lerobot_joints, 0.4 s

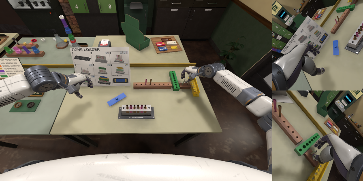R joints 44 50 -54 74 68 -41 -5, 646 -344 97, 5 3 -100, 93 35 5, 26, tips 15 26 125, 23 67 126, 6 67 125, -10 40 66, -22 39 60. L joints 55 76 -70 126 56 -50 33, 464 267 216, 0 0 -100, -91 41 0, 59, tips 15 -9 124, 24 -84 126, 6 -84 125, -10 -40 66, -22 -39 60. Torso joints 784. Base. Head 0 55. Camera 122 0 706, 57 0 -82, 0 -100 0
{"right_j1.pos": 44.0, "right_j2.pos": 49.9, "right_j3.pos": -54.1, "right_j4.pos": 73.9, "right_j5.pos": 67.8, "right_j6.pos": -40.6, "right_j7.pos": -5.5, "right_grip.pos": 27, "right_thumb_x.pos": 15.4, "right_thumb_y.pos": 26.3, "right_thumb_z.pos": 124.7, "right_index_x.pos": 23.4, "right_index_y.pos": 67.2, "right_index_z.pos": 125.7, "right_middle_x.pos": 6.4, "right_middle_y.pos": 67.3, "right_middle_z.pos": 125.5, "right_ring_x.pos": -9.6, "right_ring_y.pos": 40.2, "right_ring_z.pos": 66.0, "right_little_x.pos": -21.5, "right_little_y.pos": 38.9, "right_little_z.pos": 59.8, "left_j1.pos": 54.7, "left_j2.pos": 76.5, "left_j3.pos": -70.2, "left_j4.pos": 126.2, "left_j5.pos": 55.6, "left_j6.pos": -50.5, "left_j7.pos": 33.0, "left_grip.pos": 62, "left_thumb_x.pos": 15.1, "left_thumb_y.pos": -9.4, "left_thumb_z.pos": 124.5, "left_index_x.pos": 24.0, "left_index_y.pos": -83.8, "left_index_z.pos": 125.6, "left_middle_x.pos": 6.0, "left_middle_y.pos": -83.9, "left_middle_z.pos": 125.4, "left_ring_x.pos": -9.8, "left_ring_y.pos": -40.2, "left_ring_z.pos": 66.2, "left_little_x.pos": -21.6, "left_little_y.pos": -39.2, "left_little_z.pos": 59.6, "t1.pos": 783.9, "forward.pos": 0.0, "left.pos": 0.0, "turn_left.pos": 0.0, "pan.pos": 0.1, "tilt.pos": 55.0}

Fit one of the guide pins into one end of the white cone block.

{"right_j1.pos": 43.1, "right_j2.pos": 48.2, "right_j3.pos": -54.2, "right_j4.pos": 70.3, "right_j5.pos": 68.9, "right_j6.pos": -38.5, "right_j7.pos": -8.7, "right_grip.pos": 28, "right_thumb_x.pos": 15.4, "right_thumb_y.pos": 26.3, "right_thumb_z.pos": 124.7, "right_index_x.pos": 23.2, "right_index_y.pos": 67.9, "right_index_z.pos": 125.7, "right_middle_x.pos": 6.4, "right_middle_y.pos": 67.2, "right_middle_z.pos": 125.5, "right_ring_x.pos": -9.6, "right_ring_y.pos": 40.2, "right_ring_z.pos": 66.0, "right_little_x.pos": -21.4, "right_little_y.pos": 38.9, "right_little_z.pos": 59.9, "left_j1.pos": 54.7, "left_j2.pos": 76.4, "left_j3.pos": -70.2, "left_j4.pos": 126.2, "left_j5.pos": 55.7, "left_j6.pos": -50.5, "left_j7.pos": 33.0, "left_grip.pos": 62, "left_thumb_x.pos": 15.1, "left_thumb_y.pos": -9.5, "left_thumb_z.pos": 124.5, "left_index_x.pos": 24.1, "left_index_y.pos": -83.9, "left_index_z.pos": 125.6, "left_middle_x.pos": 6.0, "left_middle_y.pos": -84.3, "left_middle_z.pos": 125.4, "left_ring_x.pos": -9.8, "left_ring_y.pos": -40.2, "left_ring_z.pos": 65.6, "left_little_x.pos": -21.4, "left_little_y.pos": -39.3, "left_little_z.pos": 59.6, "t1.pos": 783.9, "forward.pos": 0.0, "left.pos": 0.1, "turn_left.pos": 0.0, "pan.pos": 0.0, "tilt.pos": 55.0}
